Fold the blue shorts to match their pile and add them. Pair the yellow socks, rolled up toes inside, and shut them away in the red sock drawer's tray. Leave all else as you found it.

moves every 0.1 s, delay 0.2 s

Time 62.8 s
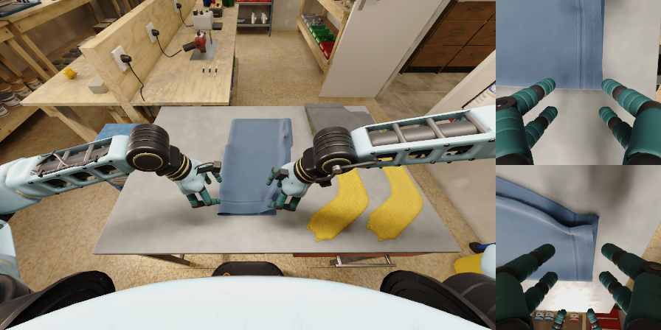C555 R519610300466594506499506400049t519467631i519533631m481533631r481467631e607529281 L475610301535594507504506400049t519533631i519467631m481467631r481533631e385564270 E500555

R488525497 L516525493
R491524498 L512523495e508511505
R494520498 L508520497e505507503
R498517498 L503516498
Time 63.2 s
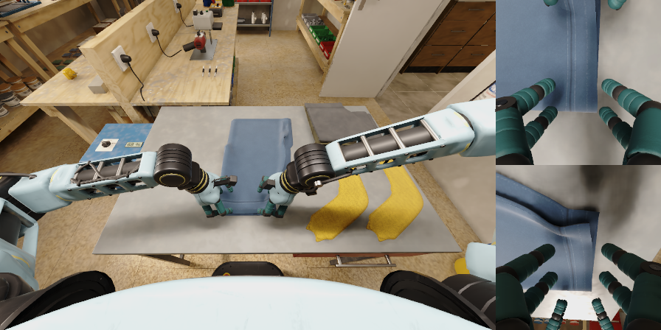C555 R513619298466594506499506400049t519467631i519533631m481533631r481467631e599532288 L483619298534594507503506400049t519533631i519467631m481467631r481533631e390570274 E500555

R500513499e500514503 L501513498
R500511499e502515502 L500510499
R500508499e502513501 L500509499
R500506499 L500507499
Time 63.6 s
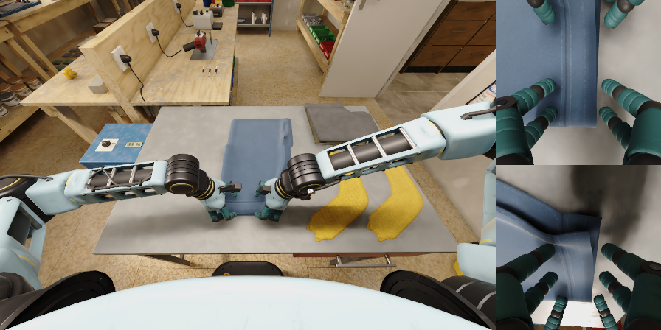C555 R512626298466594506499506400049t519467631i519533631m481533631r481467631e597536291 L485626298534594507503506400049t519533631i519467631m481467631r481533631e392572275 E500555

R501505499 L500505499
R501504499 L500504499
hold
R500501500
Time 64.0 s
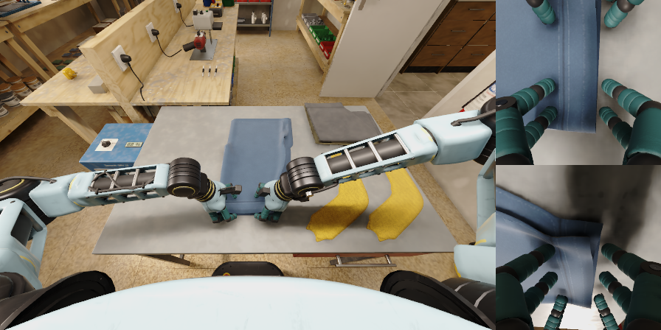C555 R512628298466594506499506400049t519467631i519533631m481533631r481467631e597540292 L484628297534594507503506400049t519533631i519467631m481467631r481533631e392573274 E500555

R500501500
hold
Lm500501500
Rt500505500i500495500m500495500r500505500 Lt500495500i500505500m500505500r500495500
L500502500
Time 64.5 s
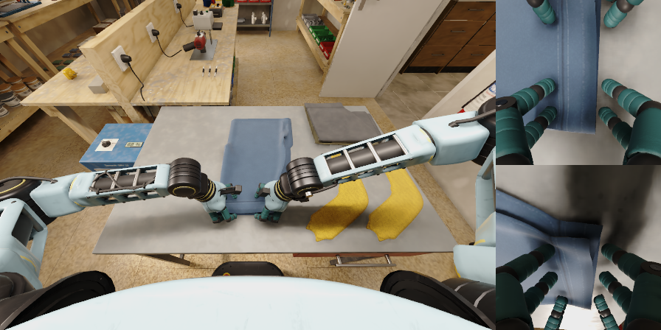C555 R512629298466594506499506400049t519467631i519533631m481533631r481467631e597540292 L484629298534594507503506400049t519533631i519467631m481466631r481533631e392574275 E500555

R500502500t500505500m500495500r500505500 Lt500495500i500505500m500505500
R500502500t500505500i500495500m500495500r500505500 Lt500494500i500505500m500505500
Rt500505500i500495500m500495500r500505500 Lt500494500i500505500m500505500
Rt500505500m500495500r500505500 Lt500494500i500505500m500505500
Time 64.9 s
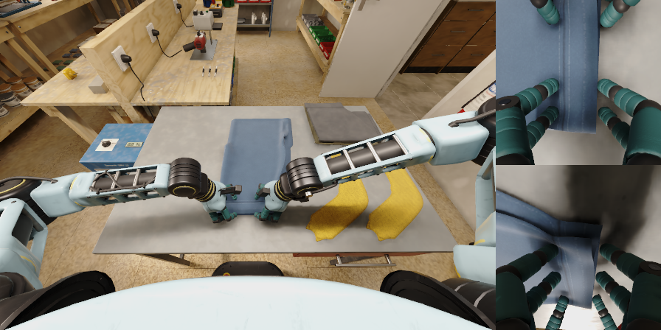C555 R512629298466594506499506400043t519471631i519531631m481528631r481471631e597540292 L484629298534594507503506400039t519528631i519472631m481469631r481532631e392574275 E500555

Rt500505500m500495500r500505500 Lt500494500i500506500m500506500r500500501
Rt500505500i500495500m500495500r500505500 Lt500494500i500506500
Rt500505500m500495500r500505500 Lt500494500i500505500m500506500
Rt500506500i500499500m500495500r500505500 Lt500494500i500506500m500506500
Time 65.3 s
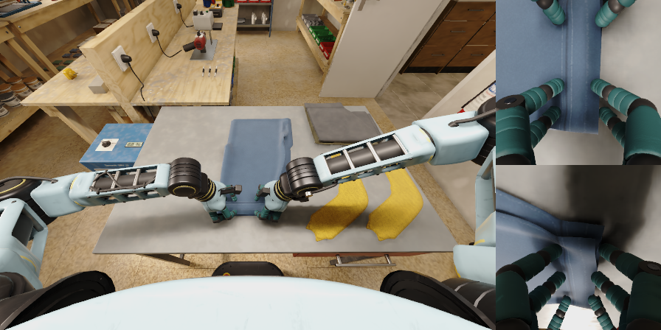C555 R512629298466594506499506400038t518475631i519530631m481522631r481477631e597540292 L484629298534594507503506400025t519520631i519478631m481471632r481532631e392574275 E500555

Rt500506500m500495500r500505500 Lt500494500i500505500m500507500
Rt500506500i500501500m500495500r500505500 Lt500494500i500506500m500507499
Rt500501499m500495500r500505500 Lt500494500i500506500m500507499r500499500
Rm500495500r500505500 Lt500494500i500506500m500507499
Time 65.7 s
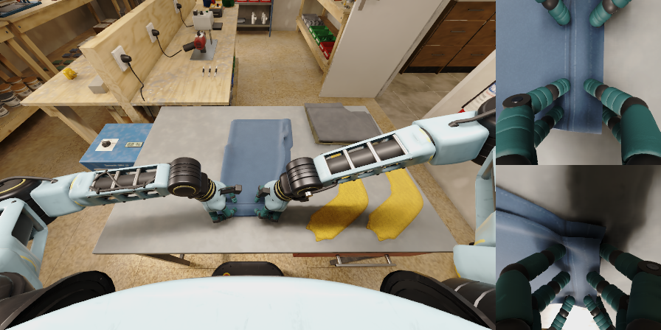C555 R512629299466594506499506400033t518480632i519529631m481516631r481484631e597540292 L484629298534594507503506400010t519511631i519485631m481476632r481533631e392574275 E500555

Rm500495500r500505500 Lt500494500i500506500
Rm500495500r500505500 Lt500494500i500506500m500507500r500499500
Rt500499500m500495500r500505500 Lt500494500i500506500
Rm500495500r500505500 Li500507499m500502499r500499500
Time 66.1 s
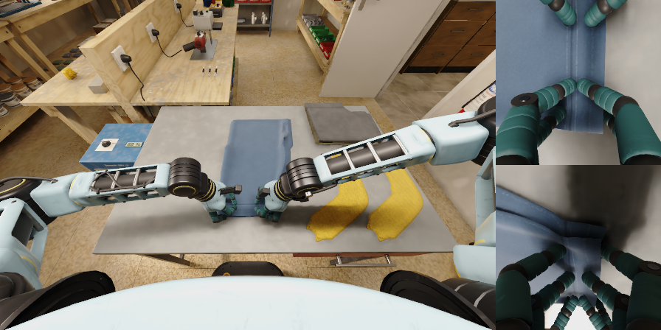C555 R512629298466594506499506400033t518479631i519529631m481511631r481489631e597540292 L484629298534594507503506400000t519505632i519491631m481478632r481533631e392574275 E500555

Rm500495500r500505500 Lt500496499i500508499m500501499r500499500
Rm500495500r500505500 Lt500492496i500511495m500511497r500492499
Rm500494500r500506500 Lt500481489i500526484m500528489r500475494
Rm500495499r500505499 Lt500472481i500539470m500541477r500460484
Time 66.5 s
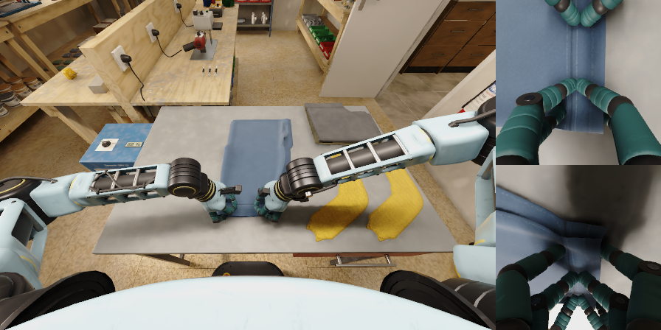C555 R512629298466594506499506400033t518479631i519529631m481507632r481493632e597540292 L484629298534594507503507400000t519504633i519492633m481478632r481533631e392574275 E500555

Rt500511497i500483496m500482490r500518490 Lt500470478i500543464m500539474r500461480
Rt500521491i500467487m500468477r500532477 Li500543464m500525482r500473485
Rt501527486i500457478m500459465r500541465 Lr500474486
R500500500t501521489i500468482m500458465r500542465 L500501500t500472479
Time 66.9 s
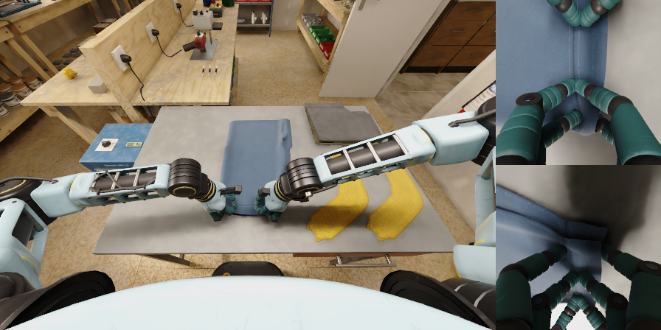C555 R512629298466594506499506400011t518488628i519516628m481505632r481495632e597540292 L485629298534594507503506400000t519501631i519493632m481498625r481514627e392574275 E500555

R500500501t500515493i500478488m500461469r500539469 L500501502
R501500503t500517491i500475485m500458465r500542465 L500501503
R501500504t500518491i500474484 L500501504
R500500504 L500501504
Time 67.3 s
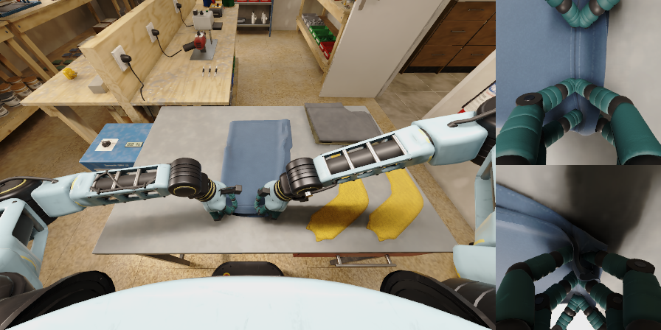C555 R512629299466594506499506400002t518492626i519510626m481504632r481495632e597540292 L485629298534594507503506400000t519501631i519492632m481498625r481514627e392574275 E500555

R500501504m500458464 L499501504
R500501504r500543464 L499501504
R500501504t500518490i500473483 L499501504
R500500504 L500501504
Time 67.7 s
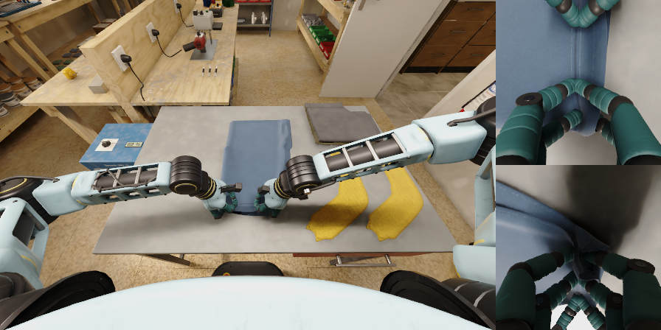C555 R512629301466594506499506400002t518492627i519510627m481504632r481495632e597540292 L485629300534594507503506400000t519501631i519492632m481498625r481514627e392574275 E500555

R500500503 L500501504
R501501503 L500501504
R501501504 L500500504
R501501504 L500500504
